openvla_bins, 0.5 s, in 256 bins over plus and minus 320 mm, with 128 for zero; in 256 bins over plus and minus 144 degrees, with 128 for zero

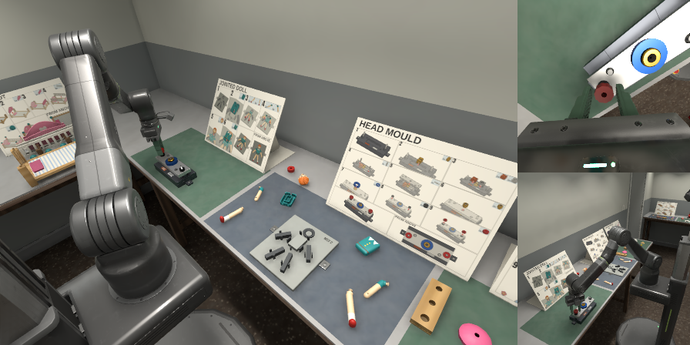R -419 -97 1198, 11 79 60, 18 58 -79, 38. Base. Camera 687, -11 -79 -60

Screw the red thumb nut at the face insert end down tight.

128 128 128 122 84 95 88 128 128 128
